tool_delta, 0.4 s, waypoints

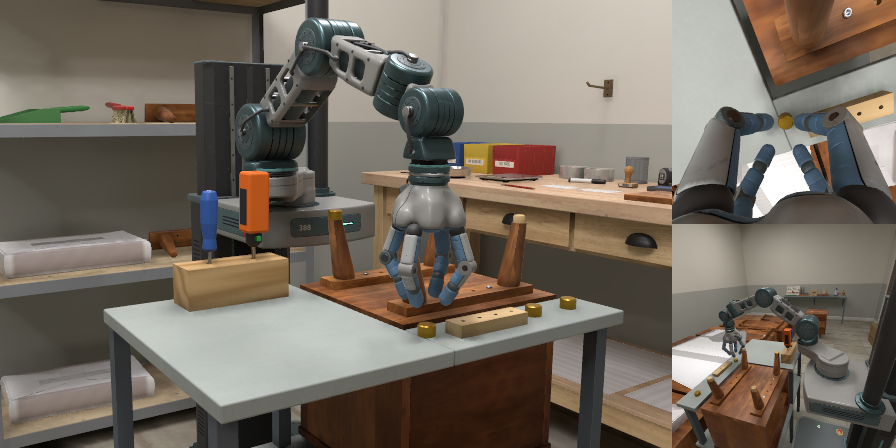R 134 253 1018, 0 100 0, 85 1 -53, 44, tips 0 -32 157, 32 0 157, 0 31 157, -31 0 157. Base. Camera 321, 0 15 99, 100 0 0

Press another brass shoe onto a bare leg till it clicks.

R500500515500500501499t500501500i499500500m500500500r500500500 B500500500
